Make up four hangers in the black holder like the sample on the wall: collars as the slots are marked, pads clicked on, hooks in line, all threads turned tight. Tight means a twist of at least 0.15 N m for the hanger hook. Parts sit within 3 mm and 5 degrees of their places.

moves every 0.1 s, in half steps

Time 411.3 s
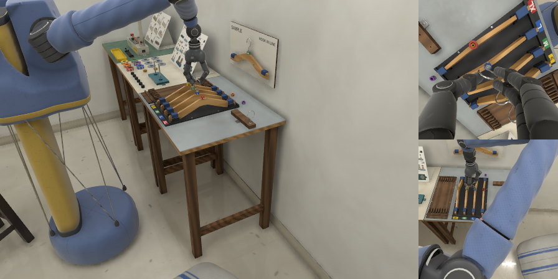C533 R483661660500600500404500529020t500478677i515521678m485520678e474532561

R502498499500596500500e508526491
R501498497500592500500e506518492
R501498496499592498500e503508495
R501498496499596498500
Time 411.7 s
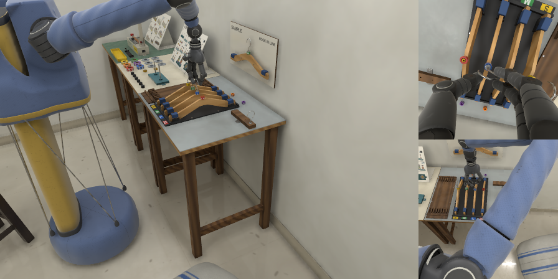C533 R484661659500600500446500584020t500478677i515521678m485520678e475535560

R501498496500598500500e506522487
R498498494500598500500
R498496494499598498500e506524487
R496498493499598498500
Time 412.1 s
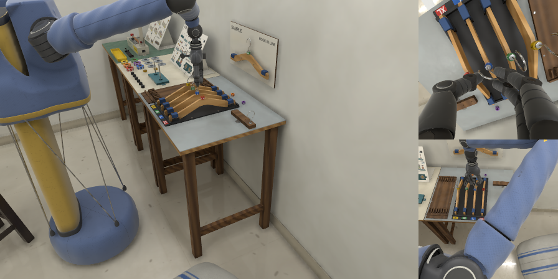C533 R485661658500600500516500599020t500478676i515521679m485520678e476539557

R494498494500598500500e506524485
R494498496500584500500e502510493
R495498497500558500500e496488501
R494498500499540498500i500499499e496482499
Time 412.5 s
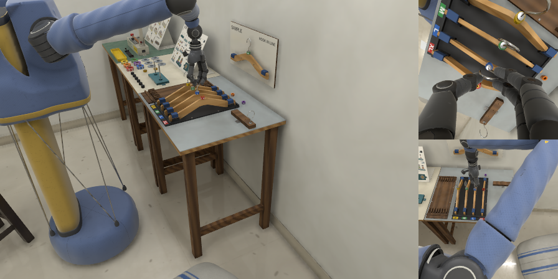C533 R484661657500600500565500576020t500478676i515521679m485520678e476540556

R496496499499532498500
R496498499500532500500
R497498499500532500500e502508493
R496496499500526500500
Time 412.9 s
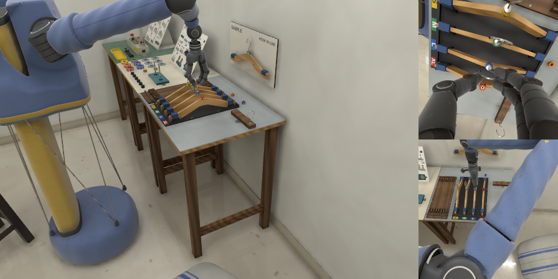C533 R484661656500600500580500560020t500478677i515521678m485520678e476539555

R496496501500514500500
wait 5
R498498501
hold
hold
Rt500497501i500502500m500504500
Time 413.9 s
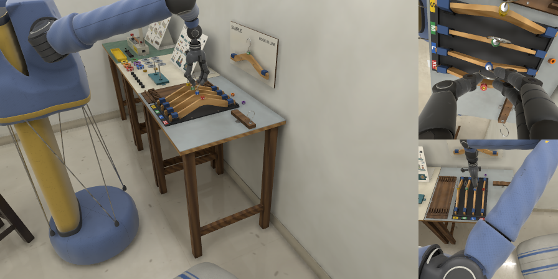C533 R484661656499600500582501557020t500478677i515521678m485520678e476539555

Rt500487500i500512500m500512500
Rt500478500i500521500m500518500
Rt500480499i500521500m500514500
Rt500493500i500509500
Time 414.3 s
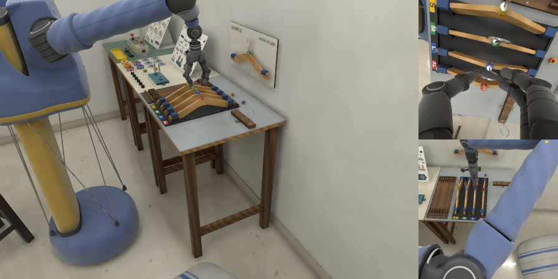C533 R484661656499600500582501557056t500458677i515539678m485536678e476540555

Rt500501500i500501500
Rt500504500i500497500
hold
R498494501
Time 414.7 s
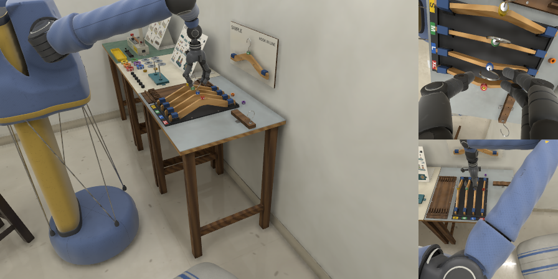C533 R484661656500600500582501557057t500460677i515539678m485538678e476540555

R498472501
R500450500500498500500
R513456487500478500500e490476482
R533482472500456500500e490482478
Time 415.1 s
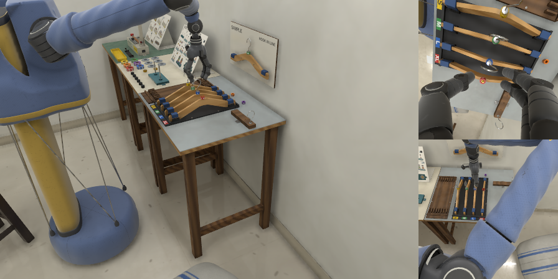C533 R486654654500600500576500565056t500460677i515539678m485538678e474535553

R549502463500440500500
R557512458500430500500
R560514452500426500500
R558512453500428500500e494498477
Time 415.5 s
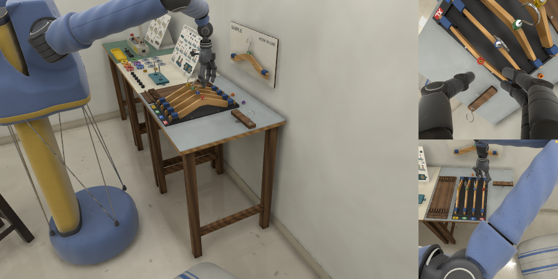C533 R499657645499600500534500594056t500460677i515539678m485538678e473535546

R557510456499428498500e494494481
R557512456499426498500e494494483
R556514454499426498500
R558514453499426498500
